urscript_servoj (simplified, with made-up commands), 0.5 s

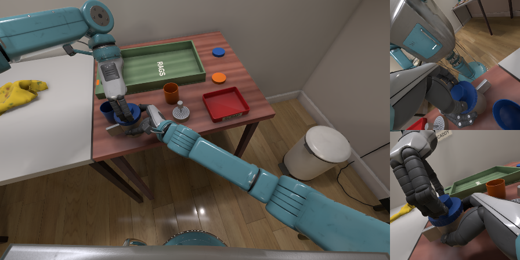R joints 39 -2 -62 80 0 -29 100, 495 212 43, 2 90 -44, 100 -2 0, 62, tips 15 8 124, 21 85 125, 4 86 125. L joints 98 32 -99 66 124 -100 -123, 493 213 109, 0 -1 -100, 92 40 -1, 50, tips 15 -14 124, 21 -79 126, 4 -79 125. Torso joints 252. Camera 161 1 513, 55 1 -84, 2 -100 0
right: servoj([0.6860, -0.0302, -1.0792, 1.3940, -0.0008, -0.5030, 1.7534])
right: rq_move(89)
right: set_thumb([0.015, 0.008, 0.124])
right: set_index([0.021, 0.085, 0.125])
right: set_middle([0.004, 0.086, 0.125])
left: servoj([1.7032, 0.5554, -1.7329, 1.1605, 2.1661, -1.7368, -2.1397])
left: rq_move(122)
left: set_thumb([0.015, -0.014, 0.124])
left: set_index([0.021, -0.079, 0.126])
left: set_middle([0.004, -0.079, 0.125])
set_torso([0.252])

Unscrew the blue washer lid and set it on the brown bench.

right: servoj([0.6849, -0.0287, -1.0788, 1.3955, -0.0012, -0.4999, 1.7538])
right: rq_move(129)
right: set_thumb([0.017, 0.042, 0.117])
right: set_index([0.020, 0.063, 0.122])
right: set_middle([0.004, 0.073, 0.124])
left: servoj([1.7031, 0.5380, -1.7361, 1.1473, 2.1487, -1.7608, -2.1736])
left: rq_move(148)
left: set_thumb([0.015, -0.020, 0.124])
left: set_index([0.021, -0.074, 0.126])
left: set_middle([0.004, -0.074, 0.125])
